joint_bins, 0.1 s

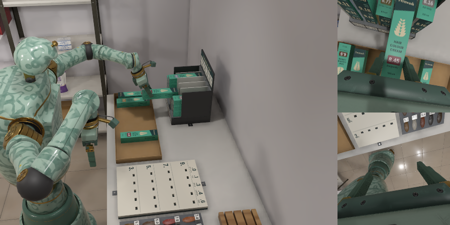R joints 137 69 -94 132 -105 132 -161, 301 -280 307, 0 0 -100, 0 -100 0, 110. L joints 83 61 -74 108 95 -95 76, 546 316 145, 42 1 -91, 1 -100 0, 44. Torso joints 332. Base. Camera 439 -1199 1140, 11 80 -60, 99 -13 1

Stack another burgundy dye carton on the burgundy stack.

128 128 128 128 128 128 128 255 128 124 128 122 128 128 125 78 128 128 128 128
